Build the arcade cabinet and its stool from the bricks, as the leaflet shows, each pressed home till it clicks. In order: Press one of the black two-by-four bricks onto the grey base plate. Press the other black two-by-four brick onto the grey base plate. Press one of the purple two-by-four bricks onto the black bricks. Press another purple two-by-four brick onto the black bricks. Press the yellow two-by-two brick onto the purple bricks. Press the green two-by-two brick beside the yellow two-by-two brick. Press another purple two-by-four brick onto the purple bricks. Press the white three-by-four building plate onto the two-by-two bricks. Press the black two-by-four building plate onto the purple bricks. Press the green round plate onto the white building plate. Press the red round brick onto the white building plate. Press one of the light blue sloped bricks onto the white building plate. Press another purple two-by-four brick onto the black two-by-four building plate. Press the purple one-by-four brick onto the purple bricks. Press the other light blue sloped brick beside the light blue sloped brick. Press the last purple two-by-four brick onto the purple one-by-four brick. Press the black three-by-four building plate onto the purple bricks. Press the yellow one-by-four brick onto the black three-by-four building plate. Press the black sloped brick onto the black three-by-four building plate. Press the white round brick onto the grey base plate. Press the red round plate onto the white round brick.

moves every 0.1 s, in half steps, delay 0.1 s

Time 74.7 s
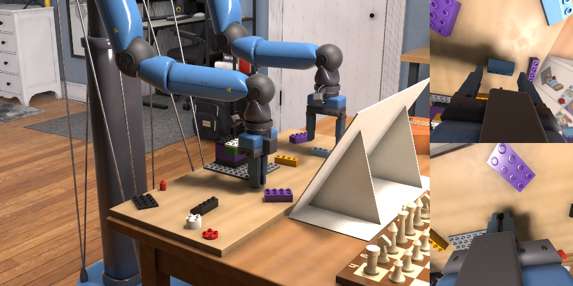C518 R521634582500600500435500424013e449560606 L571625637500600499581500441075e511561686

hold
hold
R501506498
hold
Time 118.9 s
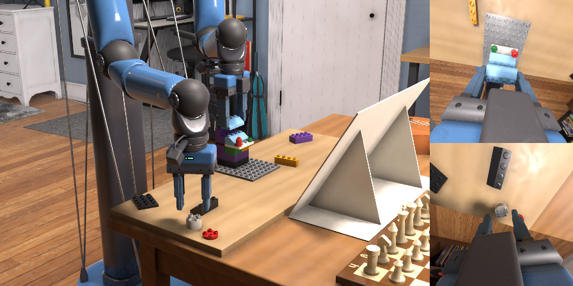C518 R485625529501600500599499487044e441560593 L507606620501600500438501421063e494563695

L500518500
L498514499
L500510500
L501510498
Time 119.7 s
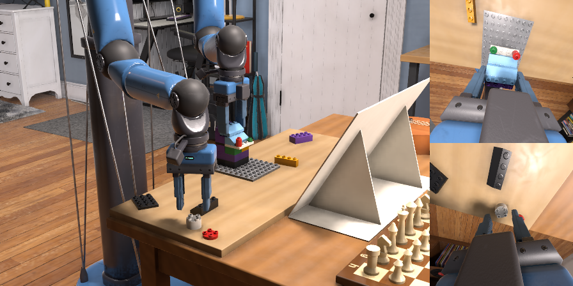C518 R485625529501600500599499487044e441560593 L507610620500600500438500421063e494563696

L501526498
L501526498
L501524498
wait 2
L501514498
L501506498502500501510
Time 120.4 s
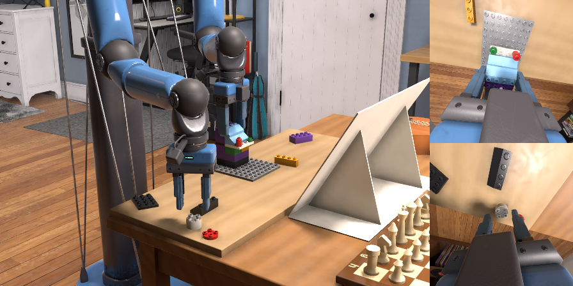C518 R485625529501600500599499487044e441560593 L507611620500600500438500421063e494563696

hold
hold
L501504498
hold
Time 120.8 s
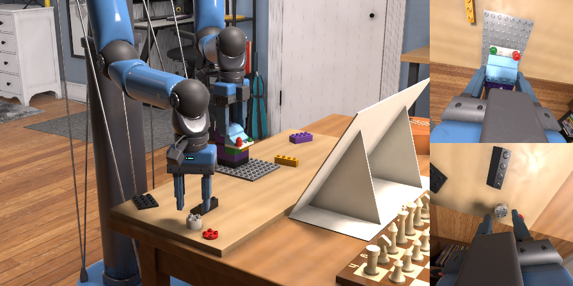C518 R485625529501600500599499487044e441560593 L507611620500600500438500421069e494563696

hold
R499504502500504500532 L504500498
R480502518500520500500 L504476498
R459500537500540500500 L506450502
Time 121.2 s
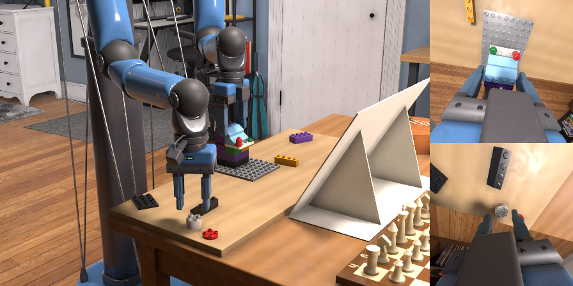C518 R484625530501600500599499484044e440561595 L507610620500600500438500421073e494563696

R441498556500558500500 L528456527498502499500
R430498568502568501500 L554476552500504500503
R428498571502572501500 L574496572500508500500
R429500570499572502500 L586510583500510500500
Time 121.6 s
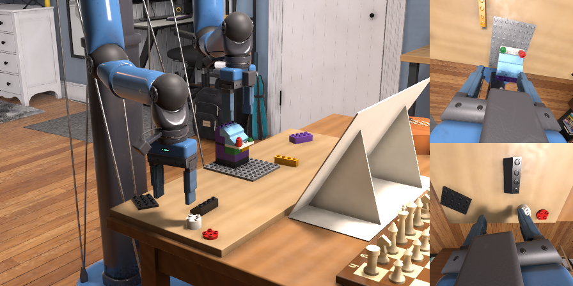C518 R472624541501600500585499448075e431563607 L513602626500600500437500422073e493563699

R432504565499568502500 L591522586503512500500
R440508558502560501500 L591528583503516500500
R457518541502544501500 L587534581501518498500
R476528524502526501500 L586540583501520498500
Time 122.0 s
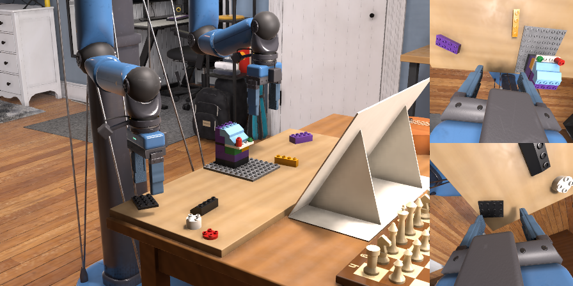C518 R457623556501600499549499413076e421563625 L532605644499600499430499429076e488563706

R491522509502512501500 L586546580501522498500
R500510500 L582552577501524498500
L577556571502524497500
L567558562502524497500
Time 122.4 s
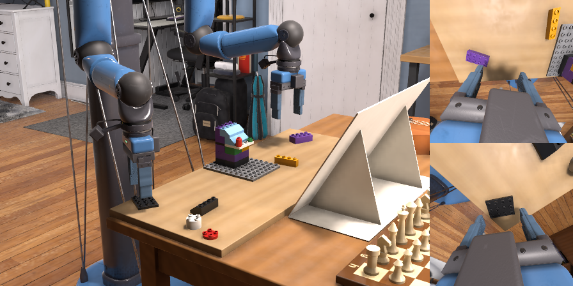C518 R454627559500600500537500407076e420562629 L550613661499600499419498441076e485563704

L546554542501518498500
L523546523501510498500
L510528510
L504512501
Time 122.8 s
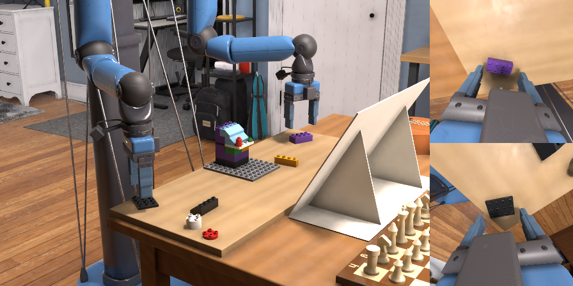C518 R454627559500600500538500407076e420562628 L559624671499600499412499452076e488563701

hold
hold
L502518501
L502530501
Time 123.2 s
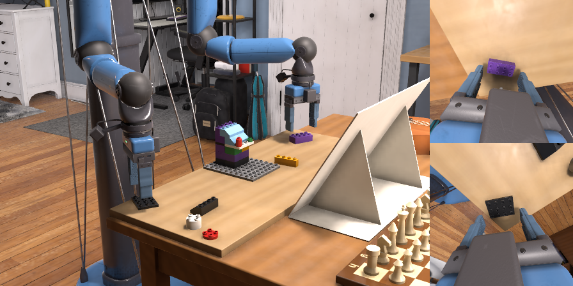C518 R454627559500600500538500407076e420562628 L560625671500600499412500452076e488563701

L500532500
L501530498
L501524498
L503518500
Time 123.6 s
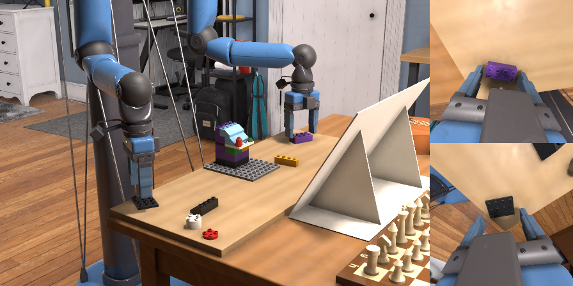C518 R454627559500600500538500407076e420562628 L560631672500600500412500452076e488563701

L503514500
L501510498
hold
hold
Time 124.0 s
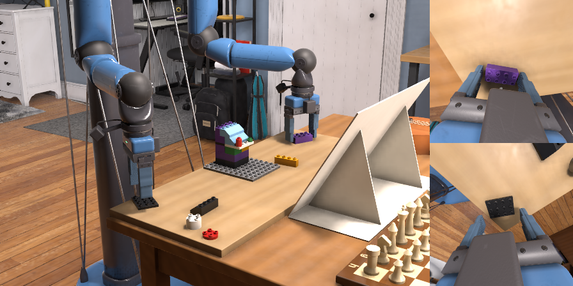C518 R454627559500600500538500407076e420562628 L560633672500600499412500452076e489563701

L501504498502500501460
L501504498502500501460
L503504500500500500460
hold
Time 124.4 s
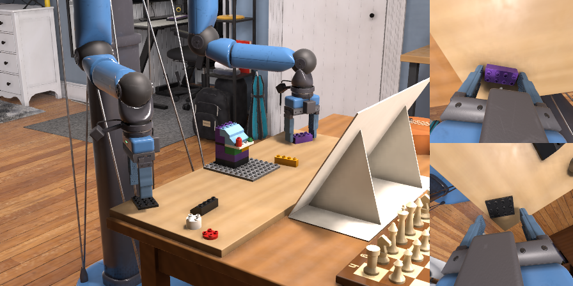C518 R454627559500600500538500407076e420562628 L560634672500600500412500452076e489563701

L501502498500500500460
L501502498500500500490
L501504498500500500490
L501504498500500500490
hold
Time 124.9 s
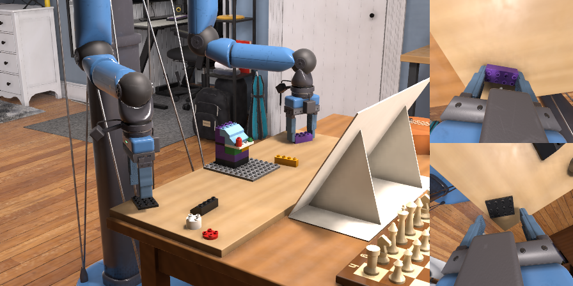C518 R454627559500600500538500407076e420562628 L560634672500600500412500452063e489563701

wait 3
R501498498 L503498500
R501484498e494478515 L503486500e487482505
R500470500e494460515 L501472498e487464505
R501464498e494454515 L501464498e487456505
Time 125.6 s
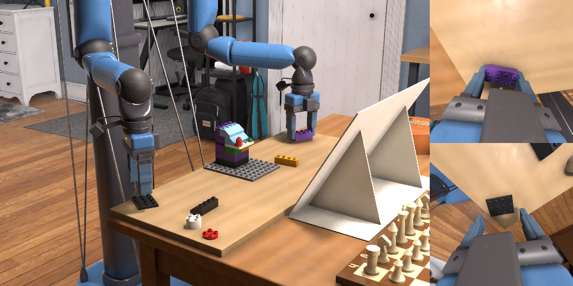C518 R454624559500600500538500407076e420561629 L560631672500600500412500452063e489562701

R503468500e494460515 L501468498e487462505
R503480500e494472515 L503480500e487474505
hold
hold
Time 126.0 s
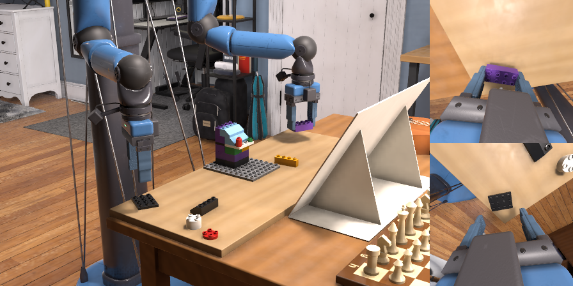C518 R454617559500600500538500407076e420553628 L560624672500600500412500452063e489554701

hold
hold
hold
R501526498 L483480483500492500500
R500546500 L460456462500484500500
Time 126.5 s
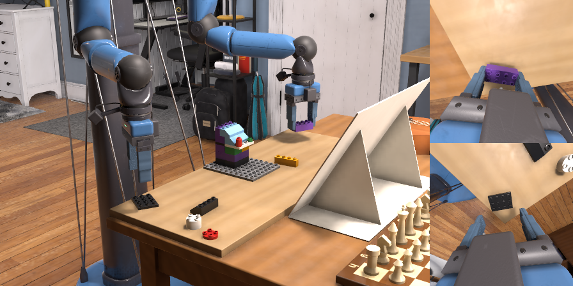C518 R454617559500600500538500407076e420553629 L560624672500600500412500452063e489554701

R500546500500498500500 L439448445502480501500
R501538498 L425450433500476503500
R501522498 L418454425499474502500
R501508498 L415458423499476502500
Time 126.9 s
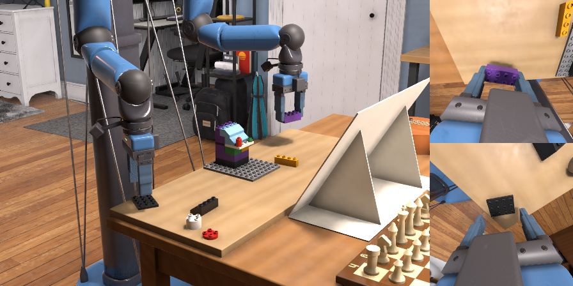C518 R453626559500600500539500408076e420553628 L547613661500600501420501440063e484553706

L414464420499480502500
L411470418499482502500
L409476417498484503500
L411482418498486503500
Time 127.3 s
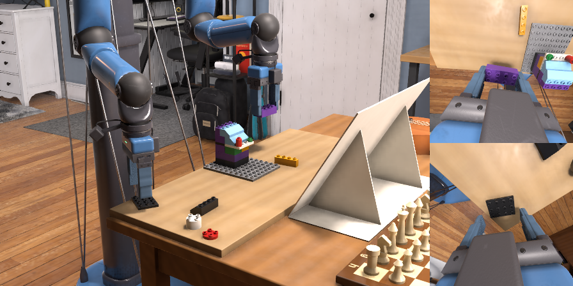C518 R453627559500600500539500408076e420553628 L528605644501600501431501428063e487553709

L415492423499488502500
L421500428500492503500
L440508443500496503500
L460516462499498502500
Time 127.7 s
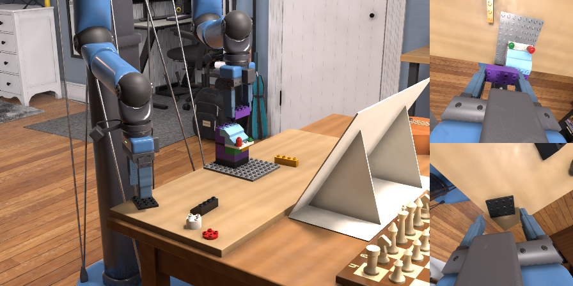C518 R453627559500600500539500408076e420553628 L509602628501600501437501422063e492554703

L481514482
hold
hold
L502502497
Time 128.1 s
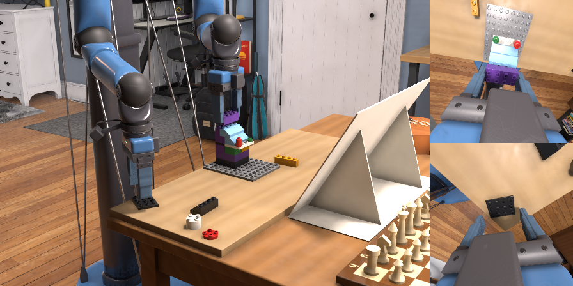C518 R453627559500600500539500408076e420553628 L504604623500600500438500422063e493554700

hold
L502506497
L502508497500498500500
L502510497
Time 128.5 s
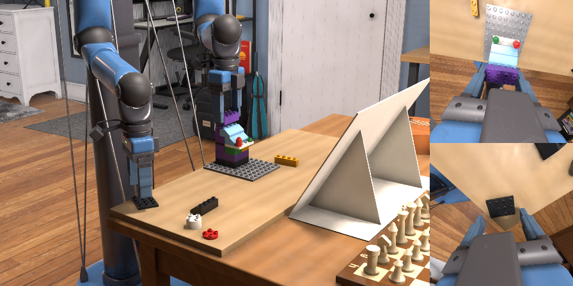C518 R453627559500600500539500408076e420553628 L504604623500600500438500422063e493554700

L502510497
L501510498
L501510498
hold
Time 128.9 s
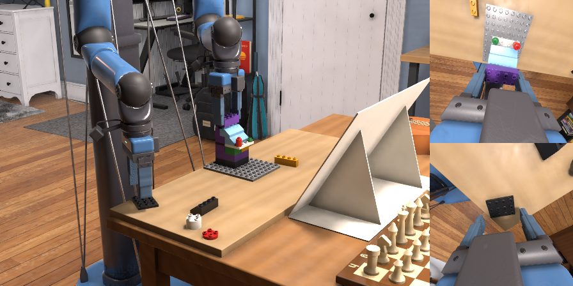C518 R453627559500600500539500408076e420553628 L504605622500600500439500421063e493554700

hold
L503506500
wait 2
L502514501
L502520501
L502524501
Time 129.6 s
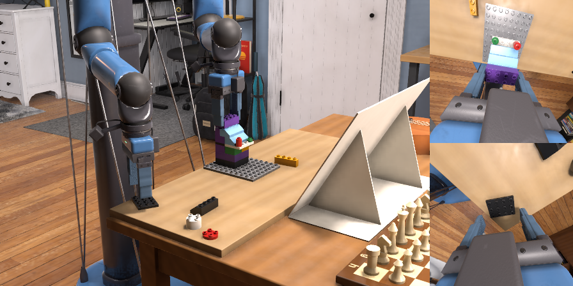C518 R453627559500600500539500408076e420553628 L504606622500600500439500421063e493554700

L503528502
hold
hold
R505516496 L503514502
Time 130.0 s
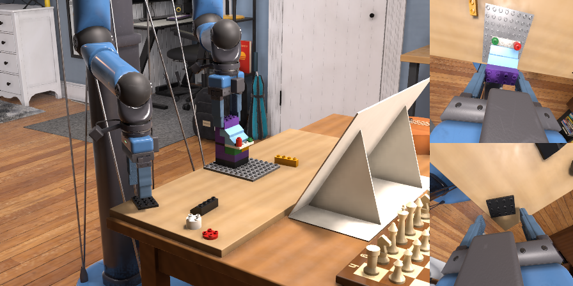C518 R453627559500600500539500408076e420553628 L504607622500600499439500421063e493554700

R506528495499500502500 L503506502
R505530496 L502504501
R503526500
R500522500
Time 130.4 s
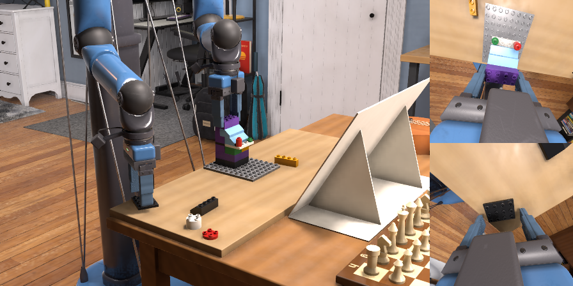C518 R454632558500600500539500408076e421553626 L504607622500600499438500421063e493554700

R500518500
R501512498
R502508497 L503504500
hold
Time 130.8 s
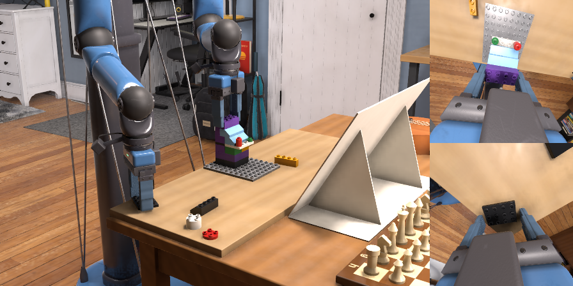C518 R454635559500600499539500408076e421553626 L504607623500600499438500421063e493554700

hold
R503504500500500500460 L503504500502500501510
R503504500500500500460
R503504500500500500460
hold
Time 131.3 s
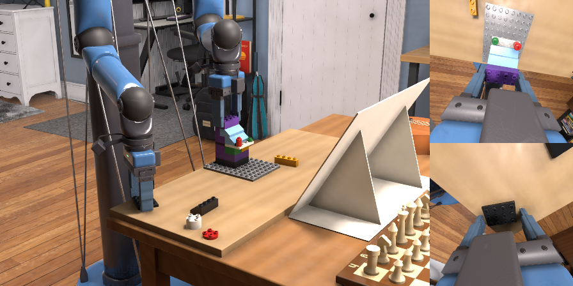C518 R454635559500600499539500408076e421553625 L504607623500600500438500421063e493554700

hold
R500502500500500500460
R500502500500500500490
R501504498502500501490
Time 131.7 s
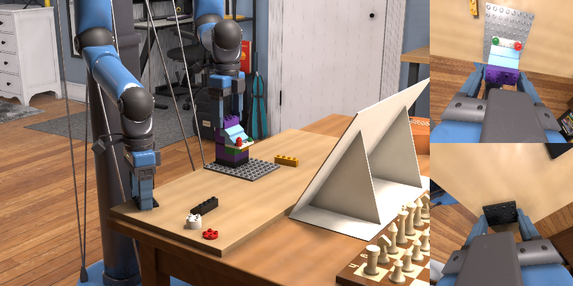C518 R454635559500600499539499408063e421553626 L504607623500600500438500421073e493554700

R501504498502500501490
R503504500500500500500
hold
hold
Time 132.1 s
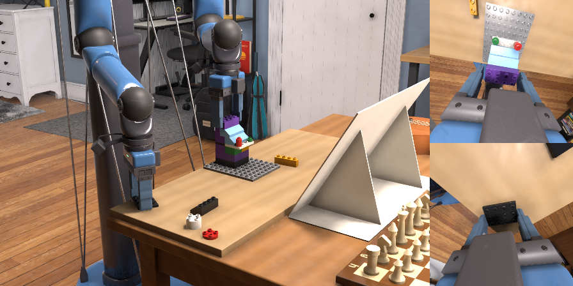C518 R454635559500600500539500408063e421553626 L504607623500600500438500421073e493554700

hold
R503464500500502500500 L501474498
R507426505500508500500 L506448499500502500500
R522408525500524500500 L524448500500506500500
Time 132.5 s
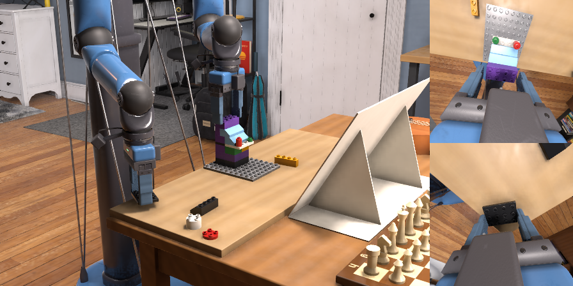C518 R454629559500600499537499407063e421553626 L504602623500600500438500421073e493554700

R540408548502542501500 L549462503500516500503
R557422569502554501500 L577488502500536500500
R567440582503560500500 L594514502500556500500
R573452591503560500500 L594530502501568498500
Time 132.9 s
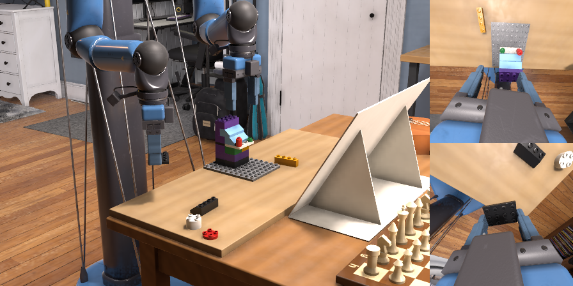C518 R463610571499600499505499400063e414552630 L516596624499600499424499435073e494554697

R578460594503558500500 L583538500501572498500
R579470597501552498500 L570542501501572498500
R580474598501548498500 L563544500501574498500
R581480601503542500500 L558548501501574498500
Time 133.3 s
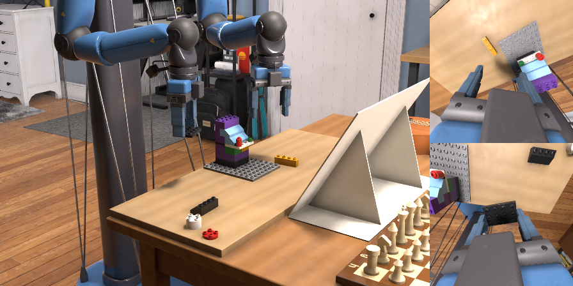C518 R480601592499600498465498407063e409552623 L533603624499600500401499484076e497554693

R582486602503536500500 L550550501500572500500
R580494598503528500500 L543550501500568500500
R574500589503522500500 L539548500498562499500
R558510570503514500500 L527546500498546499500
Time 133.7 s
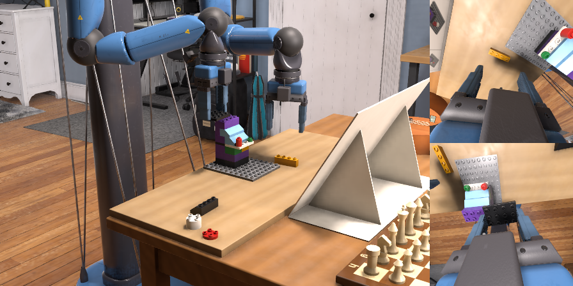C518 R497598613499600499443499418063e419554615 L544613625499600500407499536076e500553689

R539516549503508500500 L516544499501528498500
R520514527 L506528499501514498500
hold
hold
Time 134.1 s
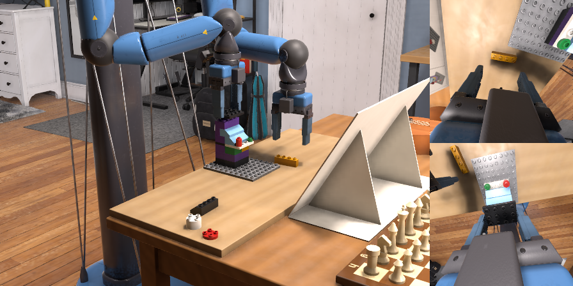C518 R504600622500600500438500421063e427554614 L546620625500600501416499554076e502553687

hold
R503506500
R502510501
R502510501
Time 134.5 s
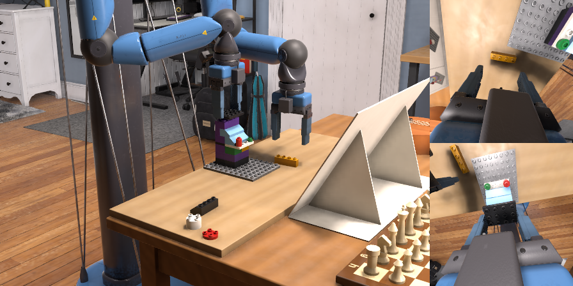C518 R504600622500600500438500421063e427554614 L546620625500600500415500553076e502553688

R503510500
R503510500
R501510498
R501508498
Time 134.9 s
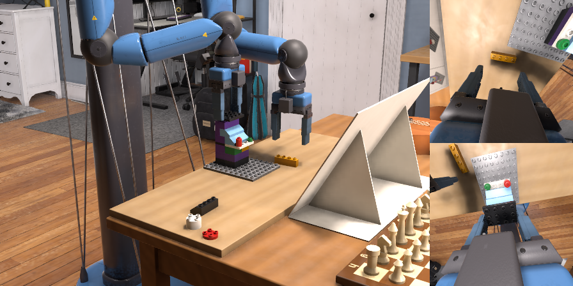C518 R504602623500600500438500421063e427554614 L546620625500600500415500553076e502553688

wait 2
R501514498
R501522498
R502526497
R502528497
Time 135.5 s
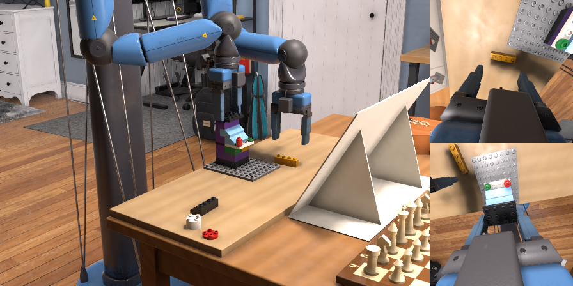C518 R504602623500600500438500421063e427554614 L546620625500600500415500553076e502553688

hold
L505506496
hold
hold
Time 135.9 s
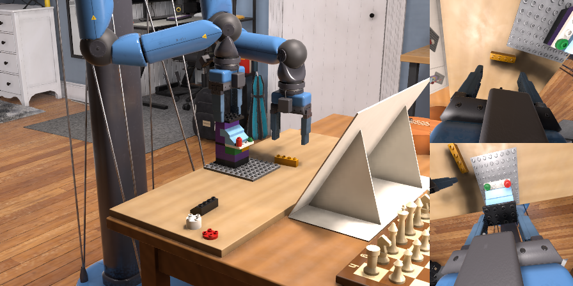C518 R504603623500600500438500421063e427554614 L546620625500600500415500553076e502553688

R501514498
R501508498499500502510
R501506498
hold
hold
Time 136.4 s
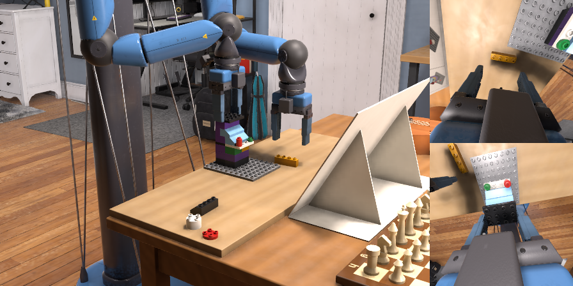C518 R504603623500600500438500421065e427554614 L546620625500600500415500553076e502553688

R501498498 L500504497
R501480498 L494514488
R503464492501500498500 L489526480
R498460464 L489528480
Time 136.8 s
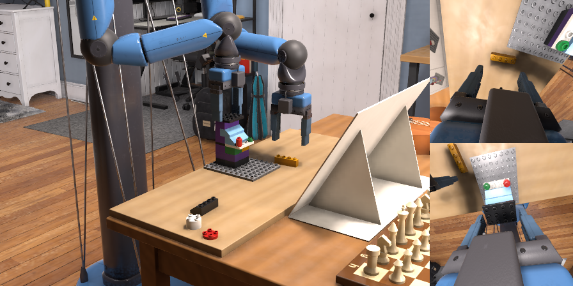C518 R504601623499600500438499421073e427554614 L545621624500600500415500553076e502553687

R489468431500500500503 L490524483
R481488401
R479508380499498502500 L501506496
R478526375
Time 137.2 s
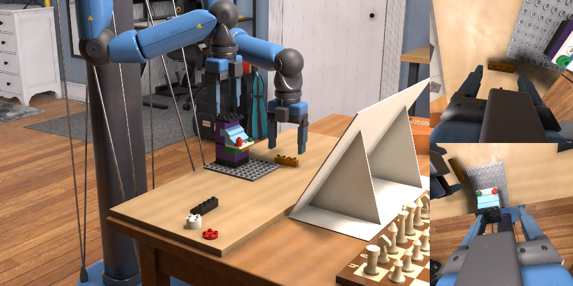C518 R501594609500600500439500421073e425554614 L543625621500600501415500553076e502553685

R480538376499498502500
R480548379
R480554379498498499500
R480562383498496499500
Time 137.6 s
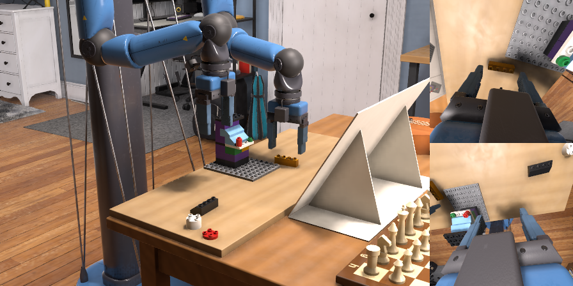C518 R496601583500600501440501420076e427554614 L543625621500600500415500553076e502553685

R481568389
R484574398497498500500
R486576412497498500500
R491568440497498500500
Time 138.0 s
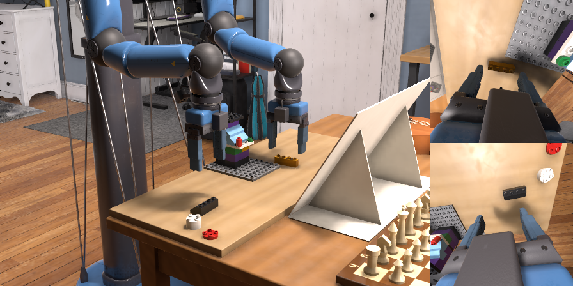C518 R492614559500600501441501419076e433554609 L543625621500600500415500553076e502553685

R497554466 L501504498
R500532486
hold
hold
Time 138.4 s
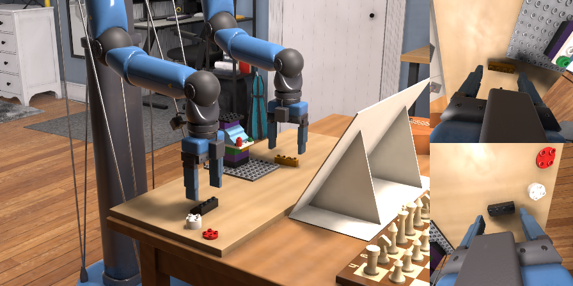C518 R490625550500600500442500419076e437553604 L543625621500600500415500553076e502553685

L501516498
L503530500
R502506497 L503534500
L501532498
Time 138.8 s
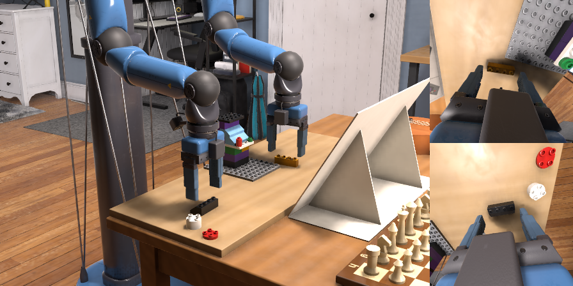C518 R490625550500600500442500419076e436553605 L543628621500600501415500553076e503552685

L501526498
L501520498
L501514498
hold
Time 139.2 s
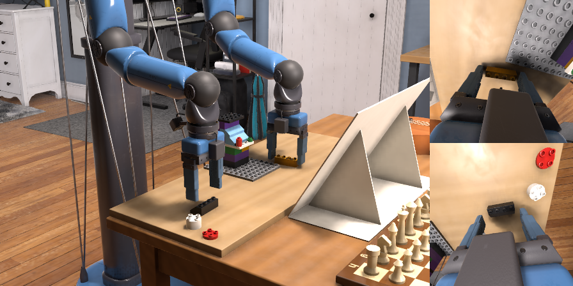C518 R490625550500600500442500419076e436553605 L543633621500600501415500553076e503552684

L503506500
L503506500500500500460
L501504498500500500460
L501504498500500500460
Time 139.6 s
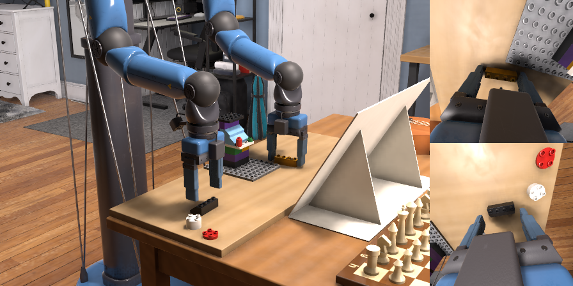C518 R490625550500600500442500419076e436553605 L543634621500600500415500553076e503552684

hold
L501504498499500502460
L502504497499500502490
L504504498500500500490
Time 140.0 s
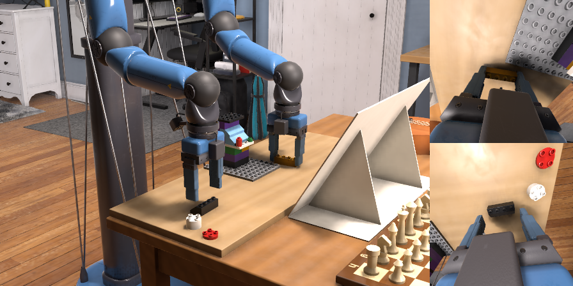C518 R490625550500600500442500419076e436553605 L543633621500600500415500553063e503552684

L503504500500500500490
L501504498
hold
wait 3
L501468498500494500500
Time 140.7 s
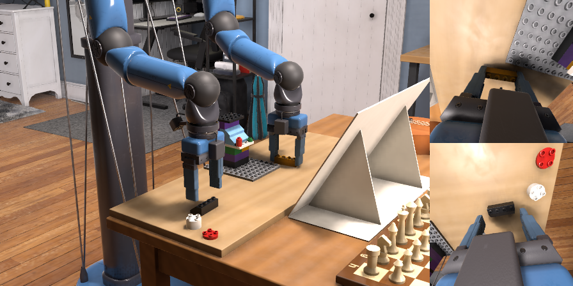C518 R490625550500600500442500419076e436553605 L543633621500600500415500553063e503552684

L497430498500486500500
L485412497500464500500
L475412497502442501500
L465422497502430501500
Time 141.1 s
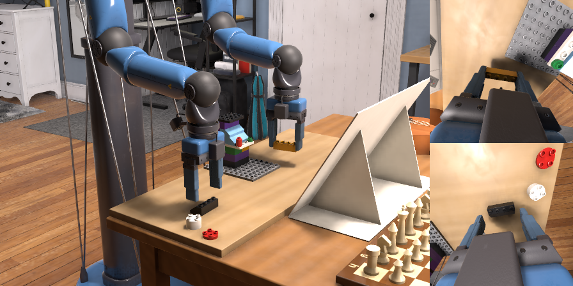C518 R490625550500600500442500419076e436553605 L542620621500600499409501541063e501553687

L461436497502424501500
L455444495502422501500
L450448494502422501500
L445452495499422502500
